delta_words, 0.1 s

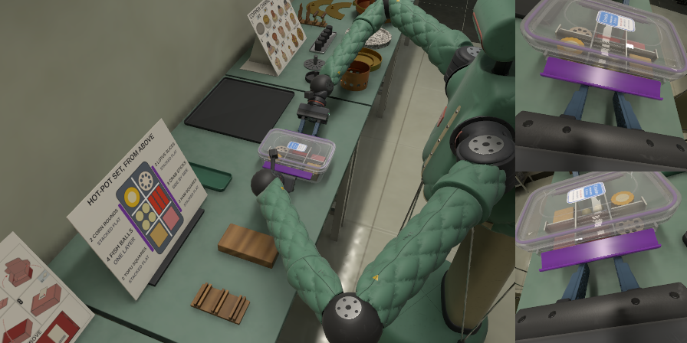R 173 1001 1300, -31 57 -76, -93 0 38, 40. L 86 1001 1084, 31 57 76, 92 0 -38, 40. Base. Camera 1863, 0 67 74, 100 0 0

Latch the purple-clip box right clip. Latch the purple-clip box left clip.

R right 1 up 10 away 4 L left 1 up 10 near 4 B500500500
